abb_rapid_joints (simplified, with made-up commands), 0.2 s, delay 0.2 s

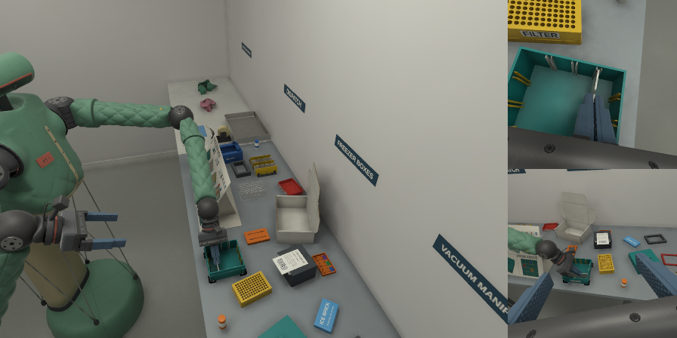R joints 23 52 20 125 -100 81 -9, 666 -470 456, 77 47 -43, 57 -81 13, 110. L joints 88 10 -110 80 -88 33 0, 858 -243 48, 20 -55 -81, -94 -35 0, 1. Torso joints 727. Base. Camera 1062 -986 1042, -6 81 -59, 100 7 0
T_ROB_R: MoveAbsJ [23.3,52.0,19.6,125.2,-100.4,81.2,-9.5], v10, fine, tool0;
T_ROB_R: g_MoveTo 110.0;
T_ROB_L: MoveAbsJ [88.2,10.1,-110.0,79.7,-88.2,33.4,-0.2], v10, fine, tool0;
T_ROB_L: g_MoveTo 0.8;
Set_torso [726.5];
Set_base [0.0,0.0,0.0];

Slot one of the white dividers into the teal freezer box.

T_ROB_L: MoveAbsJ [88.1,10.1,-109.9,79.6,-88.1,33.5,-0.4], v10, fine, tool0;
T_ROB_L: g_MoveTo 15.8;
